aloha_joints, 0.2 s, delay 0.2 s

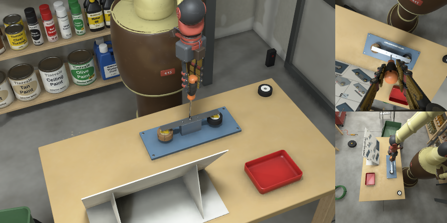R joints -1 0 37 108 0 35 -26, 475 9 248, 1 -1 -100, -46 89 -1, 30. Torso joints 384. Base. Camera 1492 -328 1166, -70 17 -70, 28 96 -4
[-0.021, 0.003, 0.648, 1.880, -0.009, 0.604, -0.448, 0.23, 0.384, 0.000, 0.000, 0.000]

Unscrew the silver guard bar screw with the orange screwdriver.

[-0.028, -0.002, 0.657, 1.892, -0.005, 0.583, -1.394, 0.16, 0.383, 0.000, 0.000, 0.000]
